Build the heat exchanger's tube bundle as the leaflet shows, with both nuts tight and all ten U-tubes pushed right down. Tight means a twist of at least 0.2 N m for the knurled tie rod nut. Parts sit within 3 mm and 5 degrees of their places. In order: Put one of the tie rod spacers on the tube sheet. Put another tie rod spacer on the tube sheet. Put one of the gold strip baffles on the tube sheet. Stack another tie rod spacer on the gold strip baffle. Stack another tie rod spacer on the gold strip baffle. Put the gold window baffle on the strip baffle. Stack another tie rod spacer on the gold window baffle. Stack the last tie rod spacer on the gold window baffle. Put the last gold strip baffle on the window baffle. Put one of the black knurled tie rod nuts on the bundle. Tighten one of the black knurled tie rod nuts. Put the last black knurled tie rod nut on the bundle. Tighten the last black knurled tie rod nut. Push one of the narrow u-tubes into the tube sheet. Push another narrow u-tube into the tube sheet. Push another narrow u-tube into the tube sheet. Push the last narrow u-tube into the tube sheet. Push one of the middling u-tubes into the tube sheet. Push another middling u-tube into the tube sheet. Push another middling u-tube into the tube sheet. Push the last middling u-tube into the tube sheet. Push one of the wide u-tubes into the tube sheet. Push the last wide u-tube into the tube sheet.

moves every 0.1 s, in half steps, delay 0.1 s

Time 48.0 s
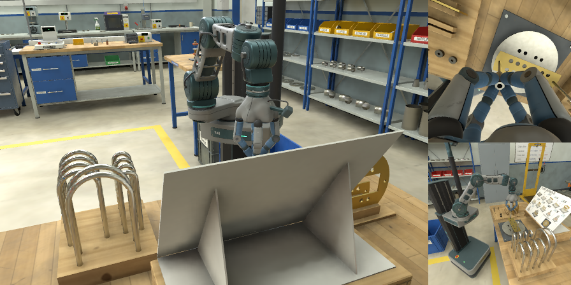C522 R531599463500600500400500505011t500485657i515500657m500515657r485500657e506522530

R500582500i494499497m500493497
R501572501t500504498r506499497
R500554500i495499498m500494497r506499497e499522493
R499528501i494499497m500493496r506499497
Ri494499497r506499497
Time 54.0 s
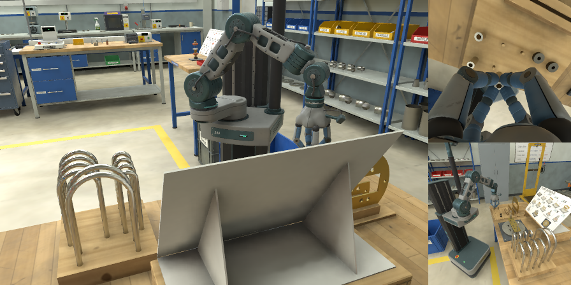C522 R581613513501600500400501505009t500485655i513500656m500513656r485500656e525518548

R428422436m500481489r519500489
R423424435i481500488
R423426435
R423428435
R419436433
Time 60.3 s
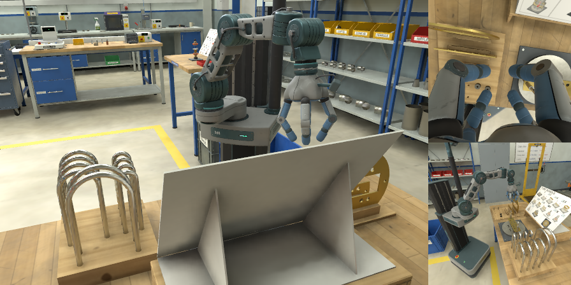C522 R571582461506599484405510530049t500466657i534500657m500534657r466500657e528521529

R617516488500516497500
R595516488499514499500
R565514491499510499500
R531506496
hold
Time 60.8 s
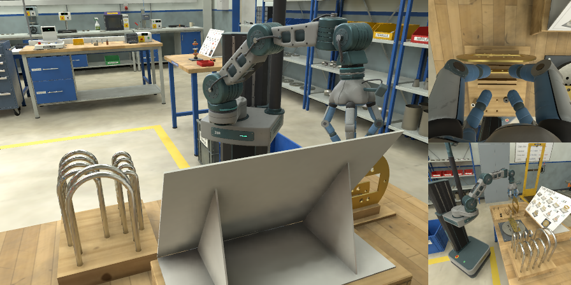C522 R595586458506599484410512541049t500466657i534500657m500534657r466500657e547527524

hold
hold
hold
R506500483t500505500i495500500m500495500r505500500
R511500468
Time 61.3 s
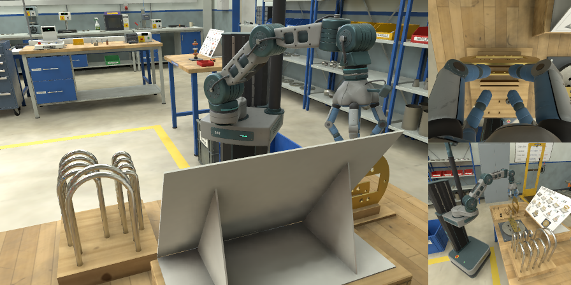C522 R596586458506598483410512541049t500466657i534500657m500534657r466500657e548528523

R514508462t500505500i495500500
R510518469t500505500i495500500m500495500r505500500
R505536482t500505500i495500500r505500500
R502556493t500505500i495500500m500495500r505500500
R500564500t500505500i495500500m500495500r505500500
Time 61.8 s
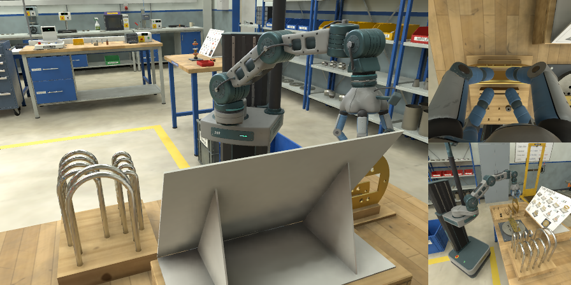C522 R598592451506599484409512541032t500475657i526500657m500526657r474500657e551534518

R500558500t500505500i495500500m500495500r505500500
R500546500t500505500i495500500m500495500r505500500
R500532500t500505500i495500500m500495500r505500500
R500516500t500505500i495500500m500495500r505500500
Rt500505500i495500500m500495500r505500500
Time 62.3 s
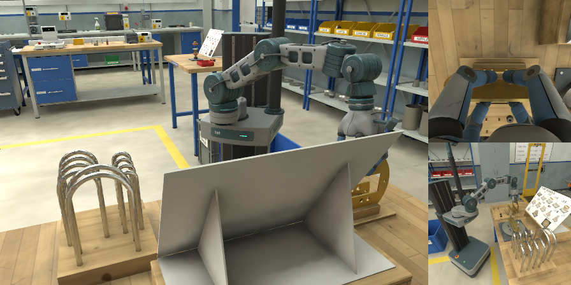C522 R598604450506598484410512541017t500483658i519500657m500519657r481500657e550537517

Rt500505500i495500500m500495500r505500500
Rt500503500i495500500m500495500r505500500
Rt500500499i495500500m500500499r500500499
Rt500506497i493500496m500493496r508500496
Rt500515492i481500488m500480488r521500488
Rt500522487i470500478m500468479r532500478
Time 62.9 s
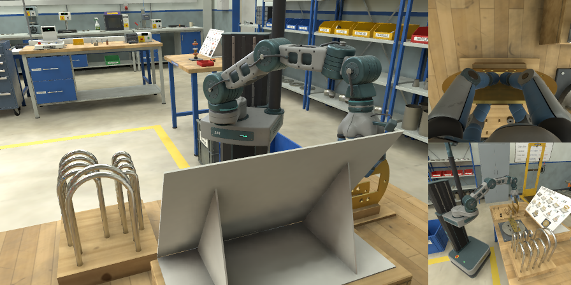C522 R598605450506598484410512541008t500487657i513500658m500515657r485500657e549537517

Rt500522486i469500477m500467477r534500476
hold
Rm500469478r532500477
R499494499
hold
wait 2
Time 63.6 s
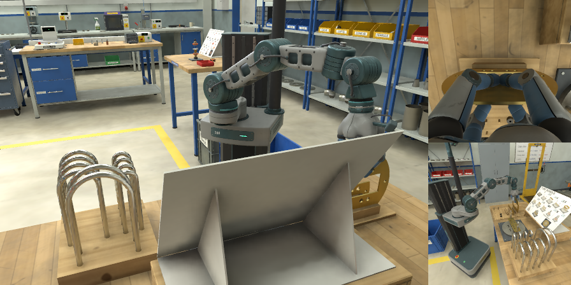C522 R598605450506599484410512541005t500489657i511500656m500513656r487500657e550538517

R499466501
R497438503499500499500
R490418507494500497500
R475412515487500495500
R451426529473500492500
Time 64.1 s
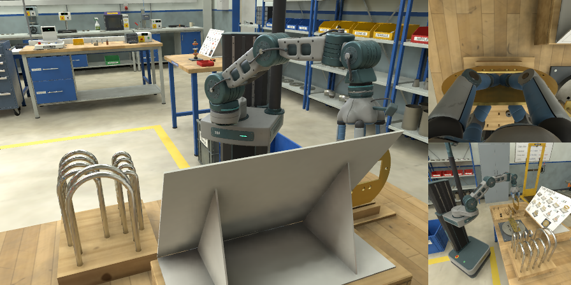C522 R597593451507598482410514541004t500489656i511500656m500512656r487500657e549534519

R426446544461500487500
R409462551455500484500
R405468550457500483500
R403476546461500484500
R398482537464500487500
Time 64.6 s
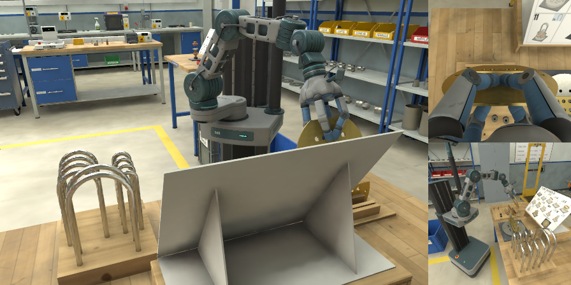C522 R574581462520582446414541530004t500489656i511500656m500512656r487500657e514514549

R394488527468500489500
R394494518472500490500
R395498513475500490500
R393498511475500490500
R392498510475500490500
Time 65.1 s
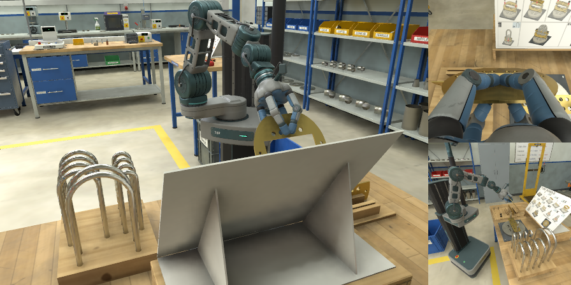C522 R546581466526563427418555518004t500489656i511500656m500512656r487500657e494508568

R392498510475500490500
R392500510475500490500
R395502510472500490500
R406512507467498487500
R422524504460498486500
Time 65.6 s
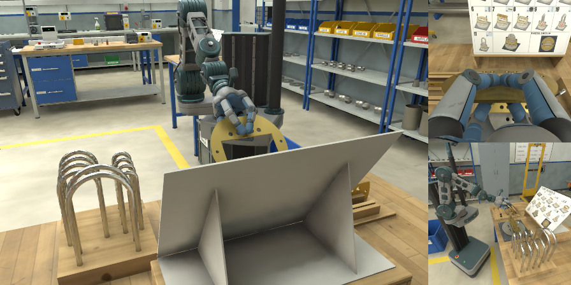C522 R519582468532541415424565502004t500489656i511500656m500512656r487500657e483508576

R443532498455500484500
R461536496454500483500
R469534496457502483500i469499477m499470479r532499477
R466532496457504483500
R473528497461500484500e465662480
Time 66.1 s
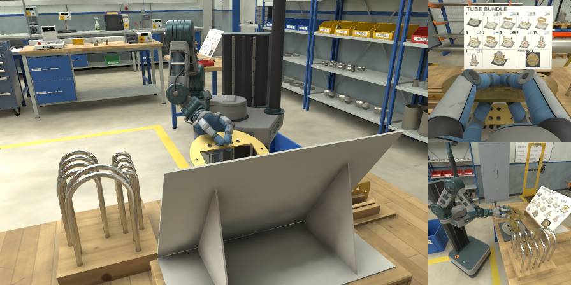C522 R507591467534502406433571477004t500489656i511500656m500513656r487500657e473533557

R480524499468500489500e481644506
R493512501478498493500
hold
hold
hold
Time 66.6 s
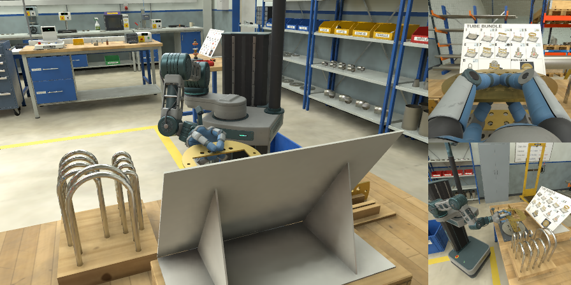C522 R504595467534487407436570467005t500489656i511500656m500513656r487500657e470552558

hold
hold
R504504499494500497500
R504512499493500495500
R504516499492500497500e507544505
R503512500i469499477m499470479r532499477e508534512
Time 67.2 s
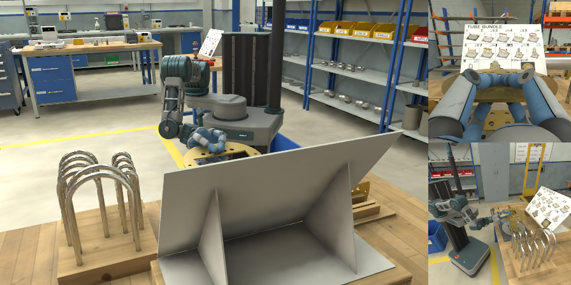C522 R505597466533484407438570466005t500489656i511500656m500513656r487500657e471557557

R501514501i469499477m499470479r532499477
R501512501i469499477m499470479r532499477
R500508500i469499477m499470479r532499477
Ri469499477m499470479r532499477e504504504
Ri469499477m499470479r532499477
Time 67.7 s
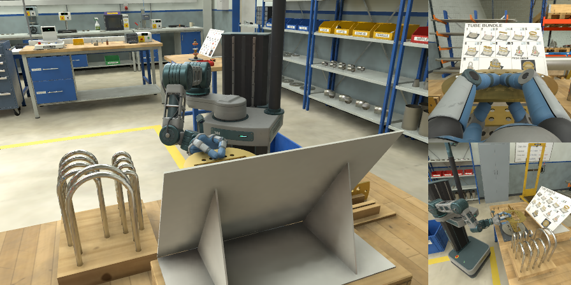C522 R505601466533483407438570465005t500489656i511500656m500513656r487500657e471561558

Ri469499476m499470479r532499476
Ri469499476m499470479r532499476
R503506500i469499476m499470479r532499476e504516504
R501520499i469499476m498470479r532499476e505532509
R501536499i469499476m498470479r532499477e505544506
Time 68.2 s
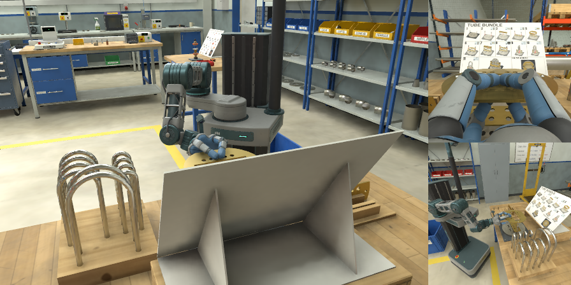C522 R505602466533483407438570465004t500489656i511500656m500513656r487500656e472563559

R501540499i469499476m498470479r532499477
R501542499i469499476m498470479r532499477
R501540499i469499476m498470479r532499477
R501526499500500500500i469499476m498470479r532499477
Ri469499476m498470479r532499477
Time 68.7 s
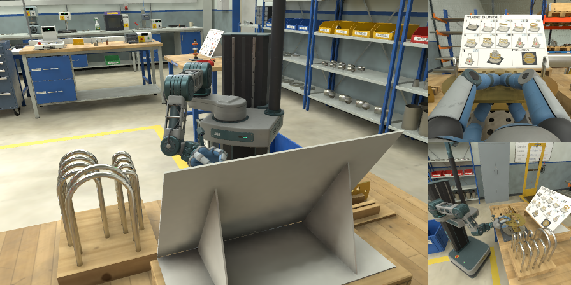C522 R505613466533483407438570465004t500489656i511500656m500513656r488500656e471573559

Ri469499476m498470479r532499477
Ri469499476m498470479r532499477
Ri469499476m498470479r532499477
R503498500t500516490i475499483m499477485r525499483
Rt500505497i491500495m499492496r509500495
Rt500499500i501500500m500501500r499500500
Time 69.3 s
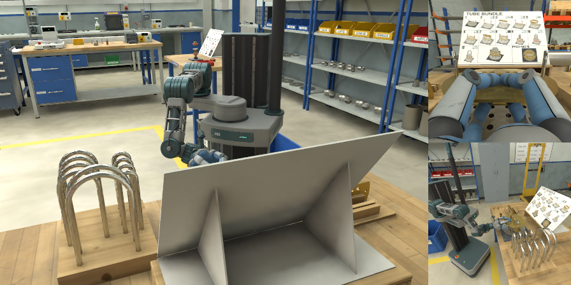C522 R505614466533484407438570465006t500488657i512500657m500513656r487500657e471573558

Rt500497500i503500500m500503500r497500500
R501500499t500496500i504500500m500505500r495500500
Rt500492500i507500500m500508501r492500501
Rt500492500i508500500m500509501r492500501
Rt500495500i505500500m500508500r493500500
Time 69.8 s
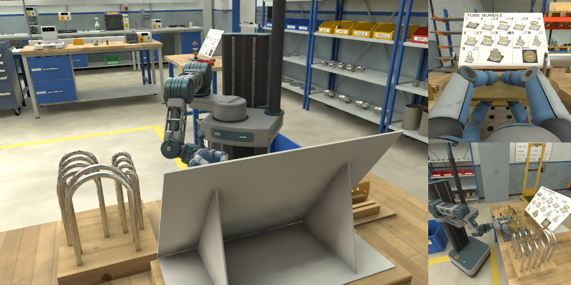C522 R505613466534483407438570464023t500479657i520500657m500521657r479500657e471574558

Rt500499500m500506500r495500500
R499500501
Rm500500501r499500500
Rm500496500r501500500
Rm500495500r502500500
Rr503500500
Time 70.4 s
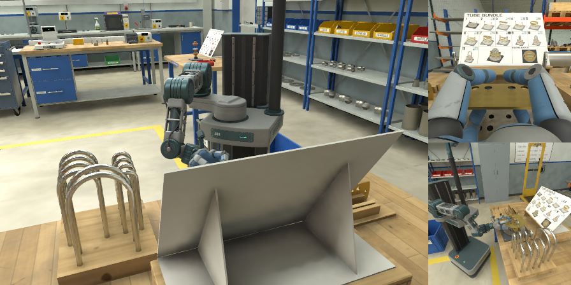C522 R505613466534483407438570465027t500478657i522500657m500524658r475500657e471574558

Rm500496500r503500500
hold
R503502500r502500500
Rm500497499
Rm500497499
hold
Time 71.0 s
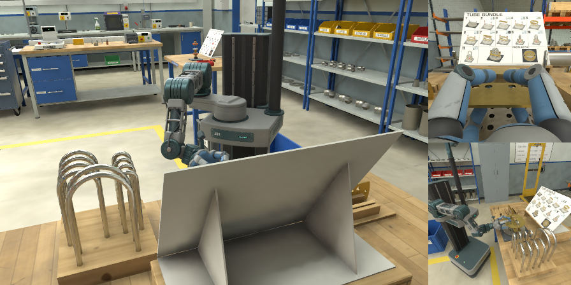C522 R505614466533483407438570465024t500478657i522500657m500522658r478500658e471574558

hold
R490496525513500505500t500492500i508500500m500507499r492500500
R482494552525500510500m500508499
R473492571532500511500r494500500
R477492573536498513500m500504500
R497478562542496519500e509348554
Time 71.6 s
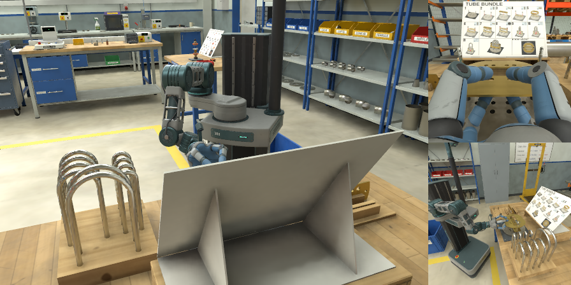C522 R501613477534502406433571477039t500471657i529500657m500529657r470500658e469554567

R522466550546496523500e545328564
R542460543550494525500e573332585
R552452536551496526500
R558446531553498530500
R574448527555496533500e546422577
